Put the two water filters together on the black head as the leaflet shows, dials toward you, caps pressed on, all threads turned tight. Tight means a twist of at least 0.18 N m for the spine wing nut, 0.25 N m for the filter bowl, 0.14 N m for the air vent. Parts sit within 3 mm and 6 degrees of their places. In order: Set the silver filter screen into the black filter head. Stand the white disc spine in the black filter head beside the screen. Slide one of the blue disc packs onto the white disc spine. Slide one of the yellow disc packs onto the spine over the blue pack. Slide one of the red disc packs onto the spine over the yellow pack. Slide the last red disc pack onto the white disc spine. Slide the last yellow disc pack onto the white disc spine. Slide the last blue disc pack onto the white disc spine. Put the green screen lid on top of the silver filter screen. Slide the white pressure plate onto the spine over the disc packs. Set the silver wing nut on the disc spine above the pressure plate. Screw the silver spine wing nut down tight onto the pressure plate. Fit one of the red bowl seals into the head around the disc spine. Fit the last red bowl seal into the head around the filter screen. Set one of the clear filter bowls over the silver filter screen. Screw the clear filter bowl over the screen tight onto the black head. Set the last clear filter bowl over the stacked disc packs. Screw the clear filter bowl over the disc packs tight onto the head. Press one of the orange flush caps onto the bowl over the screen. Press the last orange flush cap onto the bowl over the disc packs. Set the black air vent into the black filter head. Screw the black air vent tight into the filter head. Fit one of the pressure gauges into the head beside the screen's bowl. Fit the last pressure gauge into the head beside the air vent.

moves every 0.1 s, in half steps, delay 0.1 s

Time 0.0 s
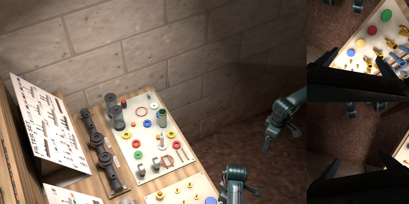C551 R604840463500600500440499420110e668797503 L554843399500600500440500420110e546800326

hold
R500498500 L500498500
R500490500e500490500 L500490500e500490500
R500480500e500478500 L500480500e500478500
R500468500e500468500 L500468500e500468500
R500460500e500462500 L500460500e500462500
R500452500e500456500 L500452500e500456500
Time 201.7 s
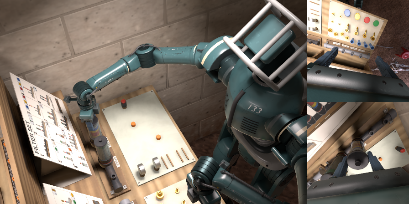C551 R418838490500600499515501599056e480781535 L523784372500600500547500412110e587740335

R497500502498616501500
R497500502498616501500
R497500502498616501500
R497500502498616501500
R498500504498614501500
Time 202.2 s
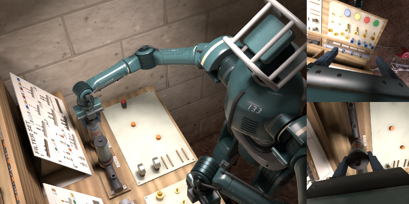C551 R418838490501600499593500537056e480783534 L523784372500600500547500412110e587740335

R498500504500614500500
R498500504500616500500
R498500504500608500500
R498498504500572500500
R498498504500534500500
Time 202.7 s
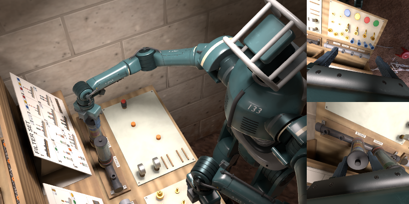C551 R418838490500600498583499444056e481785533 L523784372501600500547500412110e587740335

hold
hold
hold
R498498504500454500510
R498498504500410500509
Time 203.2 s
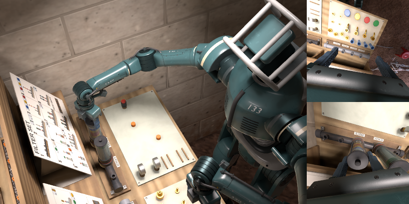C551 R418838490500600498579499439056e481785533 L523784372500600500547500412110e587740335

R499500503500386500500
R502502499501384502500
R501500497501384502500
R500498500500384500500
R500500500500384500500
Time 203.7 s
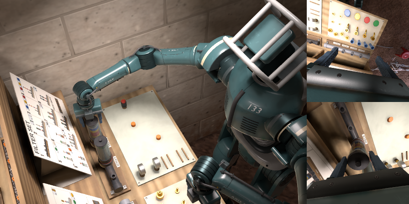C551 R418838490500600499594501534065e480783534 L523784373501600500547500412110e587740335

R500502500500384500500
R500500500500386500500
R500498500500386500500
R500500500500386500500
R500502500500386500500
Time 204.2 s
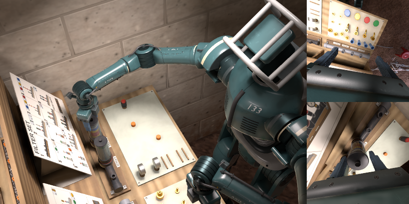C551 R418838490500600499519501598065e480782535 L523784373501600500547500412110e587740335

R500500500500386500500
R500500500498386501500
R500500500498384501500
R500500500501386502500
R500500500501384502500
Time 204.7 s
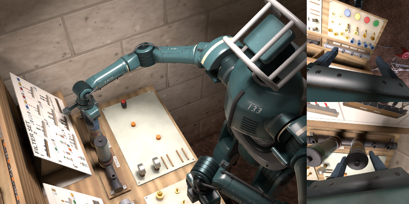C551 R418838491500600498426501567065e480780535 L523784373501600500547500412110e587740335

R500500500500384500500
R500500500500386500500
R500500500500386500500
R500500500500384500500
R500500500500386500500
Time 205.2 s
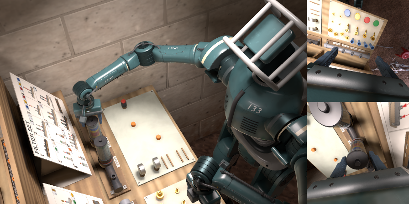C551 R418838491500600499404500472065e479779535 L523784373501600500547500412110e587740335

R500500500500386500500
R500500500500386500500
R500500500500386500500
R500500500500384500500
R500500500500386500500
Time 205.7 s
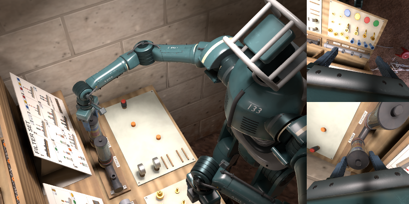C551 R418838490500600499475499403065e479778535 L523784373501600500547500412110e587740335

R500500500500392500488
R500500500500428500500
R500500500500474500500
R499500503500534500500
R499500503500580500500
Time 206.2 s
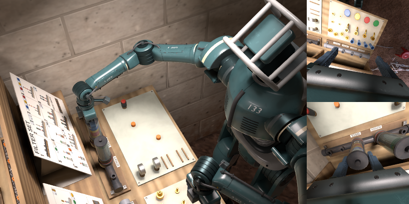C551 R418838490500600498534498406056e479777535 L523784372501600500547500412110e587740335

R499500503500602500500
R499500503500608500500
R501500502500608500500
R501500502500608500500
R501500502500608500500
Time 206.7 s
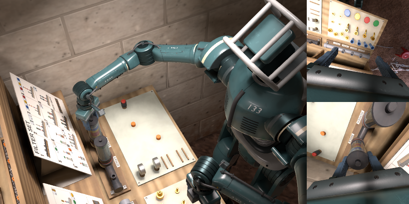C551 R418838490500600498447499415056e479778535 L523784372501600500547500412110e587740335

R501500502500606500500
R498500501499606498500
R498500501499606498500
R498500501500608500500
R498500501500606500500
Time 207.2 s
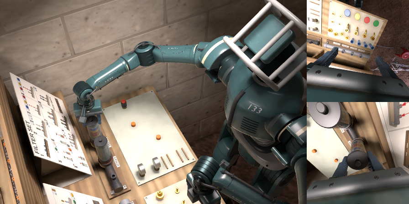C551 R418839490500600498400500494056e479779535 L523784373500600500547500412110e587740335

R498500501499606498500
R498500501499606498500
R498500501499608498500
R498500501499606498500
R498500501499606498500
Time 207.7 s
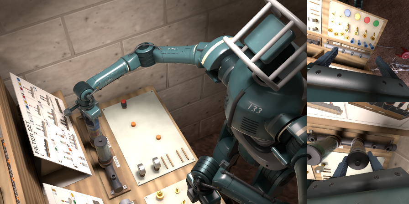C551 R418839490500600499437501577056e480780535 L523784372500600500547500412110e587740335

R498500501499606498500
R497500502499606498500
R497500502499606498500
R497500502497606499500
R497500502498600501500
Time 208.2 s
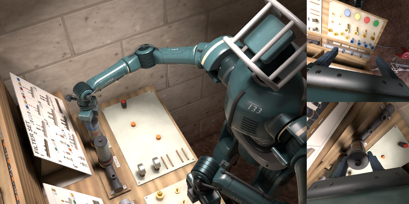C551 R418839490500600499526501597056e480782534 L523784372500600500547500412110e587740335

R497500502498568501500
R498500501500536500500
hold
hold
R498498501498504501500
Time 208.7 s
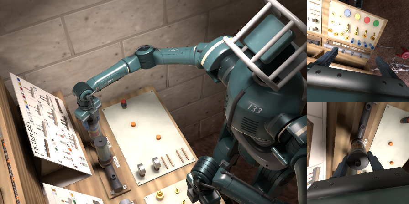C551 R418839490500600499561501579056e480782534 L523784372500600500547500412110e587740335

hold
hold
R498500501498502501510
R498500501498502501509
hold
hold
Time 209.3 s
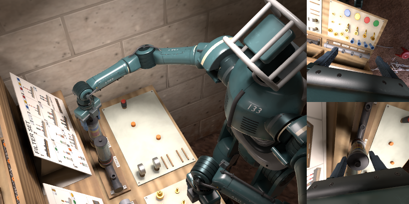C551 R418839491500600498562501578065e480782535 L523784373501600500547500412110e587740335

R500500500500496500500
R500500500500470500500
R500500500500440500500
R500500500500424500500
R500498500500426500500
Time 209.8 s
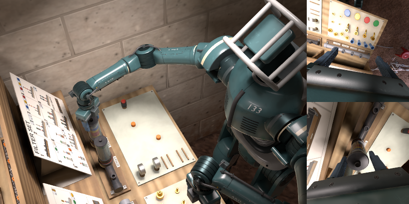C551 R418839490500600498538502592065e480782535 L523784373501600500547500412110e587740335

R500500500500452500500
R500500500
hold
hold
R500474500
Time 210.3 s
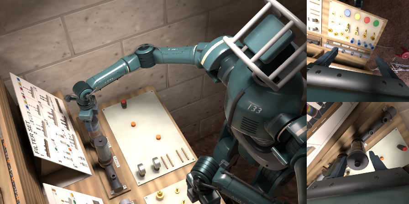C551 R418839490500600498511502599065e480782535 L523784373501600500547500412110e587740335

R501444502
R504416502500498500500
R513414508500492500500
R532454522500480500500
R551508538502470499470
